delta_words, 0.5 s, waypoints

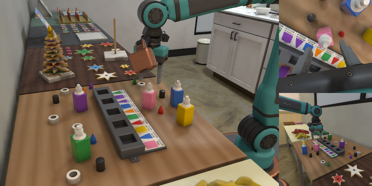R 43 332 791, 0 100 0, 91 0 -42, 60. Base. Camera 454, 1 44 90, 100 -2 0

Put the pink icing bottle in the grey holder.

R down 60 away 2
